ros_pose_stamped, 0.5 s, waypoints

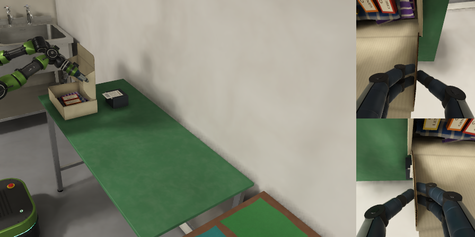R 633 -144 233, 70 12 -71, -17 99 0, 0, tips 0 -8 144, 12 6 146, -12 5 146. L 635 143 234, 70 -13 -70, 19 98 0, 0, tips 0 8 144, 12 -7 146, -12 -6 146. Base. Camera -20 -1814 1071, 54 66 -52, 80 -59 9
right_pose: {position: {x: 0.6327, y: -0.1440, z: 0.2334}, orientation: {x: -0.076, y: 0.921, z: 0.034, w: 0.380}}
right_gripper: {position: 0.0000}
right_thumb: {thumb_x: 0.0000, thumb_y: -0.0084, thumb_z: 0.1439}
right_index: {index_x: 0.0115, index_y: 0.0064, index_z: 0.1458}
right_middle: {middle_x: -0.0115, middle_y: 0.0055, middle_z: 0.1455}
left_pose: {position: {x: 0.6354, y: 0.1426, z: 0.2340}, orientation: {x: 0.087, y: 0.919, z: -0.037, w: 0.383}}
left_gripper: {position: 0.0000}
left_thumb: {thumb_x: 0.0000, thumb_y: 0.0077, thumb_z: 0.1442}
left_index: {index_x: 0.0115, index_y: -0.0067, index_z: 0.1460}
left_middle: {middle_x: -0.0115, middle_y: -0.0064, middle_z: 0.1457}
base: {forward: 0.0000, left: 0.0000, turn_left: 0.000}

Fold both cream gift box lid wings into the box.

right_pose: {position: {x: 0.6331, y: -0.1325, z: 0.2336}, orientation: {x: -0.022, y: 0.922, z: 0.008, w: 0.386}}
right_thumb: {thumb_x: 0.0000, thumb_y: 0.0095, thumb_z: 0.1349}
right_index: {index_x: 0.0115, index_y: -0.0088, index_z: 0.1382}
right_middle: {middle_x: -0.0115, middle_y: -0.0061, middle_z: 0.1396}
left_pose: {position: {x: 0.6353, y: 0.1313, z: 0.2342}, orientation: {x: 0.032, y: 0.923, z: -0.016, w: 0.383}}
left_gripper: {position: 0.0006}
left_thumb: {thumb_x: 0.0000, thumb_y: -0.0112, thumb_z: 0.1343}
left_index: {index_x: 0.0115, index_y: 0.0076, index_z: 0.1384}
left_middle: {middle_x: -0.0115, middle_y: 0.0072, middle_z: 0.1388}
base: {forward: 0.0000, left: 0.0002, turn_left: 0.000}
